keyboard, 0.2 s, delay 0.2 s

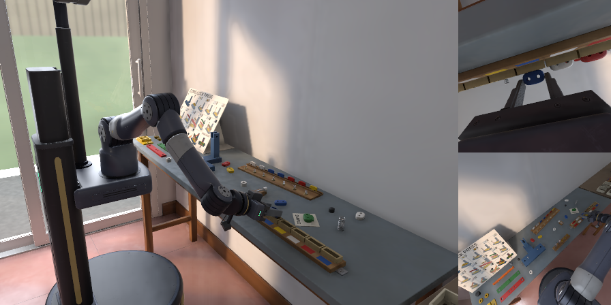R 144 518 972, 77 39 51, -55 0 83, 43. Base. Camera 570, 1 32 95, 100 -2 0

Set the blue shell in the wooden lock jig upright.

> f2 z10
